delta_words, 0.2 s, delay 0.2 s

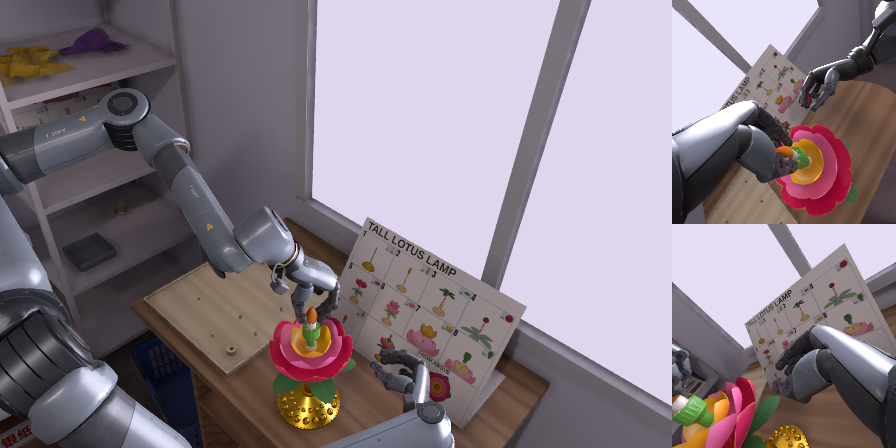R 132 849 686, -69 24 68, 70 -1 71, 12, tips 17 33 123, 25 61 125, 6 61 124, -13 40 67. L -5 755 717, -8 100 -4, -93 -9 -36, 18, tips 16 -26 124, 25 -59 124, 6 -61 124, -14 -43 56. Base. Camera 1034, 3 60 80, 100 -5 0

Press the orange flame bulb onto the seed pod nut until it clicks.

R right 0 open 1t500500500i500500500m500500501r500500500 L left 1 tipaway 0 open 22t500507499i501484500m500487500r500501505 B500500500
